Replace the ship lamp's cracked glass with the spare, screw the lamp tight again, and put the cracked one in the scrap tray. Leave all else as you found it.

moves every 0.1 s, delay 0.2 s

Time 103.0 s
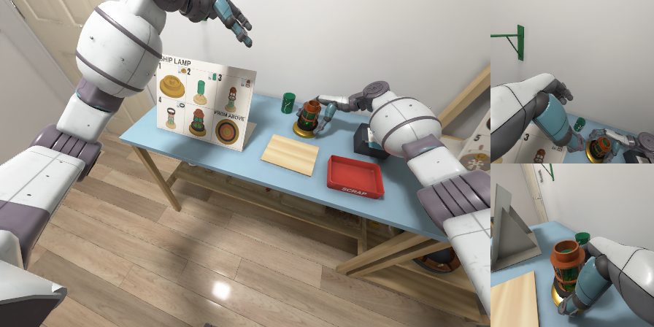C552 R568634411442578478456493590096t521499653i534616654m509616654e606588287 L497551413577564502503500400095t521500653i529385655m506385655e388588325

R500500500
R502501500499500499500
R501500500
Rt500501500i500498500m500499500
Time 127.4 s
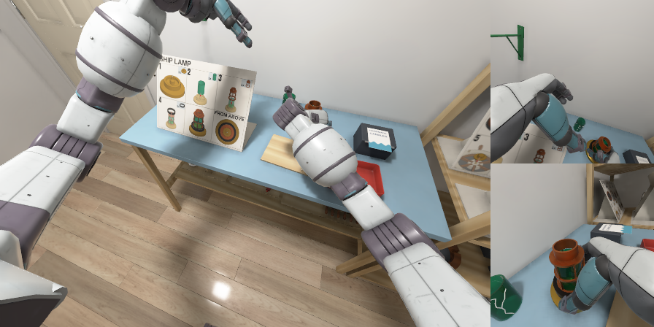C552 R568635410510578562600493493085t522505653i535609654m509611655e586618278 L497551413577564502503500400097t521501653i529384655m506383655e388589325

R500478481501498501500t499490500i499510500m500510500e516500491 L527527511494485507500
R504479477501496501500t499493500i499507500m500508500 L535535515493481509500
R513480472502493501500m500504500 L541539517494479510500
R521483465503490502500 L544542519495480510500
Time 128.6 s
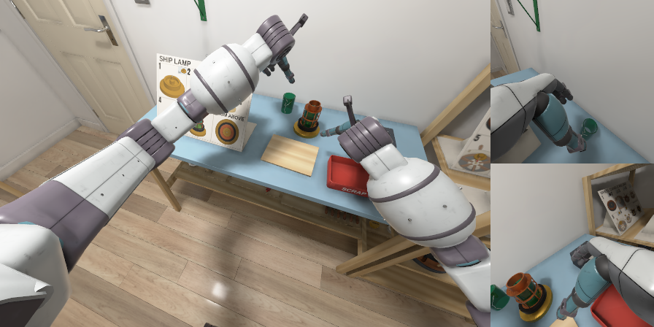C552 R586612371483570569597499525111t521492653i533624655m509624655e627616235 L533593433551579534560495420097t521501653i529384655m506383655e432594335

R531478450503488502500e543449425 L502540503510495492500e497529481
R530478453502490502500e538440428 L500528500508497493500e495521485
R527480456501493501500e532436435 L500516500505498495500
R526482460501495501500
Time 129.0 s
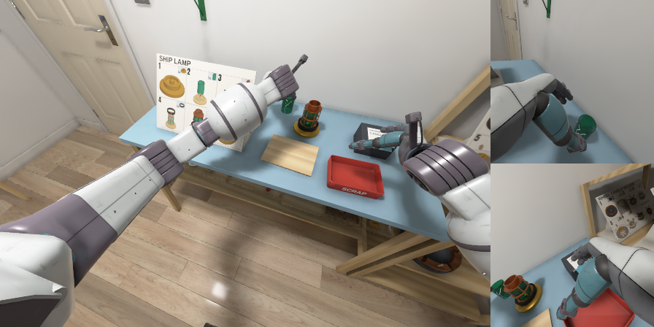C552 R598603350469566569591499542111t521492653i533624655m509624655e646600205 L537613437553569550569500427097t521501653i529384655m506383655e435607328

R520486469 L500501500
R514491478500498501500
R508496489
R504498496
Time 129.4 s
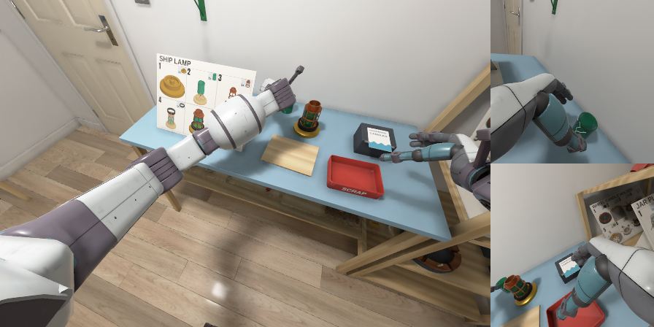C552 R608596334463564567587499548111t521492653i533624655m509624655e656574182 L537617437555564554570500428097t521501653i529384655m506383655e434610326

hold
hold
hold
hold
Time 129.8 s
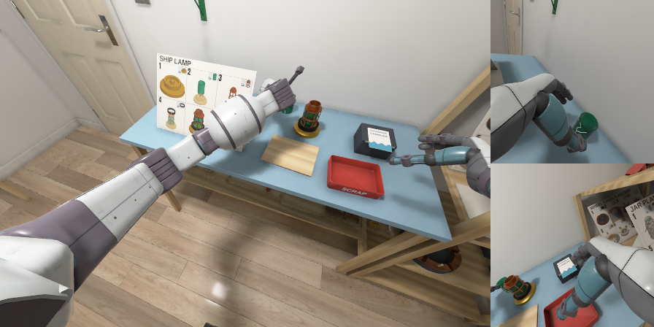C552 R610594331462564567587500549111t521492653i533624655m509624655e657566178 L537617437555564554570500429097t521501653i529384655m506383655e435610325

hold
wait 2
R500500499 L507508507t500498500m500503500
L514516514t500495500i500504500m500506500
L521524520t500492500i500507500m500509500
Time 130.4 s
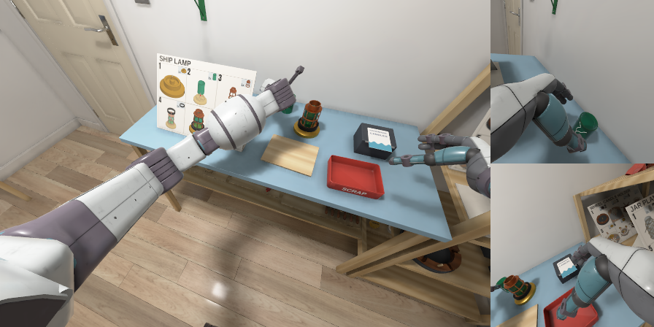C552 R610594331462564567587500549111t521492653i533624655m509624655e657567178 L537617437555564554570500429097t521501653i529384655m506383655e435610326

L522526522500501500500t500490500i500510500m500510500
L520523519t500490500i500510500m500511500
L514516515t500490500i500509500m500511500e518494503
L507508508t500491500i500509500m500511500
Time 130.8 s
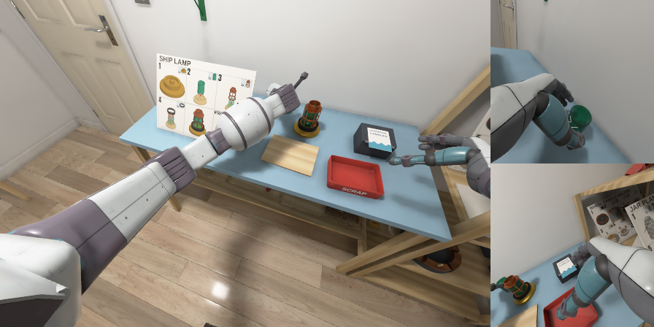C552 R610594331462564567587500549111t521492653i533624655m509624655e657566178 L544625444555565553569500428081t522493654i529391655m506392655e444609326

Lt500491500i500510500m500511500
Lt500491500i500511500m500505500
Lt500504500i501505500m500501500
L500500500500499500500t500500499m500502499
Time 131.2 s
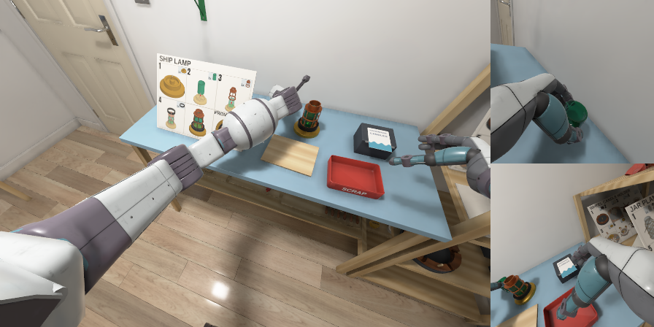C552 R610594331462564567587500549111t521492653i533624655m509624655e657566178 L548630448555564553569500428056t522482654i529403655m506407655e449608327

Lt500493499i500504499m500504499
Lt501486498i500508498m500506499
Lt501485498i500509498m500506499
Lt501484498i500510498m500508498
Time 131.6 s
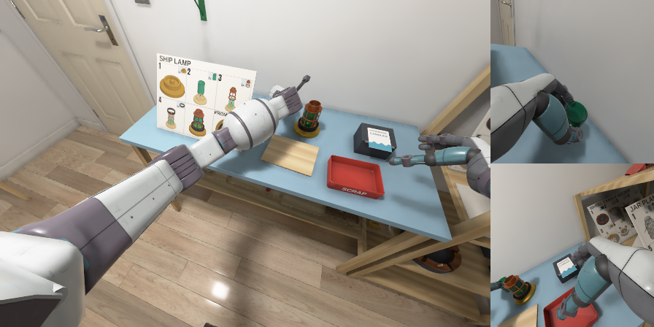C552 R610594331462564567587500549111t521492653i533624655m509624655e657566178 L548630448555564553570500428052t521481653i530409655m506408655e449608327

hold
hold
L499492498
L497484495
